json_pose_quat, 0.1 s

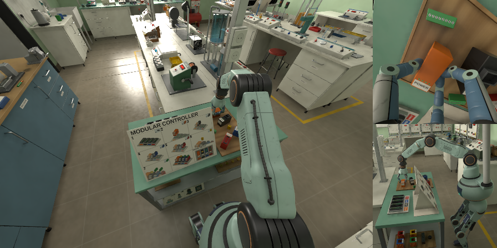R 596 -243 55, 6 -1 -100, -100 1 -6, 28, tips 0 -32 146, 6 16 140, -6 16 140. Base. Camera 44 183 728, 60 -22 -77, -35 -94 0
{"arm": {"position": [0.596, -0.243, 0.055], "rotation": [0.021, -0.704, 0.709, -0.025], "gripper": 0.028, "thumb": [0.000, -0.032, 0.146], "index": [0.006, 0.016, 0.140], "middle": [-0.006, 0.016, 0.140]}, "base": [0.000, 0.000, 0.000]}

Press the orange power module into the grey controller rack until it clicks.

{"arm": {"position": [0.596, -0.243, 0.058], "gripper": 0.013, "thumb": [0.000, 0.008, 0.124], "index": [-0.016, -0.009, 0.117], "middle": [0.016, -0.009, 0.117]}}
